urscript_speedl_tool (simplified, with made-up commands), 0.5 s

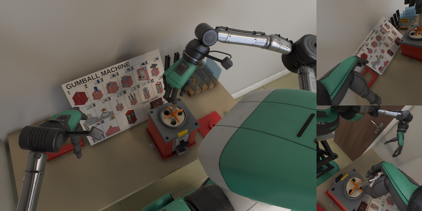R 71 612 447, -1 100 1, -75 0 -67, 24, tips 15 27 124, 23 66 125, 6 67 125, -10 40 66, -21 39 59. L -226 608 300, -1 100 0, 9 0 -100, 96, tips 15 16 121, 21 -108 123, 4 -110 123, -13 -111 119, -28 -108 100. Base. Camera 925, 1 83 56, 100 -1 0

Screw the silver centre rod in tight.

right: speedl(in_tool([0.001, 0.000, -0.003, -0.02, 0.01, -1.43]), a=5)
right: rq_move(190)
right: set_thumb([0.000, 0.000, 0.000])
right: set_index([0.000, 0.000, 0.000])
right: set_middle([0.000, 0.000, 0.000])
right: set_ring([0.000, 0.000, 0.000])
right: set_little([0.000, 0.000, 0.000])
left: speedl(in_tool([0.000, 0.000, 0.000, 0.00, 0.00, 0.00]), a=5)
left: rq_move(0)
left: set_thumb([0.000, 0.000, 0.000])
left: set_index([0.000, 0.000, 0.000])
left: set_middle([0.000, 0.000, 0.000])
left: set_ring([0.000, 0.000, 0.000])
left: set_little([0.000, 0.000, 0.000])
set_base([0.000, 0.000, 0.000])
